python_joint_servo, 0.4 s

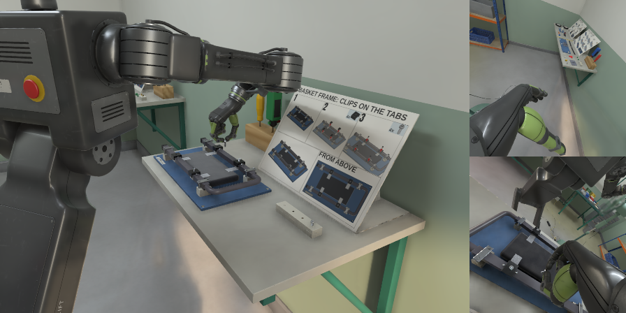R joints 77 40 -90 77 118 -90 -106, 440 -196 96, -1 0 -100, -77 64 0, 0, tips 18 35 107, 19 54 108, 6 44 65, -10 42 57, -21 41 52. L joints -36 62 83 125 80 -91 89, 333 481 368, 57 -50 -65, -45 -85 27, 96, tips 15 12 123, 21 -106 124, 4 -106 125, -13 -107 122, -28 -104 102. Torso joints 463. Base. Camera -515 -598 467, 87 33 -37, 36 -93 0
right.servo_j([1.350, 0.707, -1.572, 1.343, 2.068, -1.568, -1.855])
right.gripper.move(0.000)
right.move_thumb(0.018, 0.035, 0.107)
right.move_index(0.019, 0.054, 0.108)
right.move_middle(0.006, 0.044, 0.065)
right.move_ring(-0.010, 0.042, 0.057)
right.move_little(-0.021, 0.041, 0.052)
left.servo_j([-0.633, 1.088, 1.447, 2.181, 1.404, -1.596, 1.558])
left.gripper.move(0.096)
left.move_thumb(0.015, 0.012, 0.123)
left.move_index(0.021, -0.106, 0.124)
left.move_middle(0.004, -0.106, 0.125)
left.move_ring(-0.013, -0.107, 0.122)
left.move_little(-0.028, -0.104, 0.102)
torso.move(0.463)
base.move(0.000, 0.000, 0.000)

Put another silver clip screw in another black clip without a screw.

right.servo_j([1.347, 0.425, -1.565, 0.935, 2.056, -1.622, -1.969])
right.move_thumb(0.018, 0.040, 0.104)
right.move_index(0.019, 0.050, 0.106)
right.move_little(-0.021, 0.040, 0.053)
left.servo_j([-0.631, 1.088, 1.451, 2.183, 1.407, -1.600, 1.559])
